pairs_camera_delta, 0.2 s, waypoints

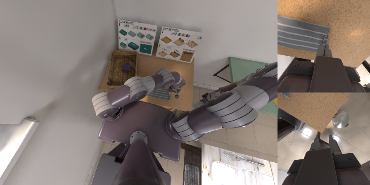R 503 83 750, 1 36 93, 86 -48 17, 34. L 309 2 901, -1 37 93, 98 19 -7, 7. Base. Camera 1693, 0 -36 -93

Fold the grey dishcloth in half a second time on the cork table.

R: position x=+0 y=+0 z=+0 | L: position x=+0 y=+0 z=+0 grip=-3 | base forward=+0 left=+0 turn_left=+0.0
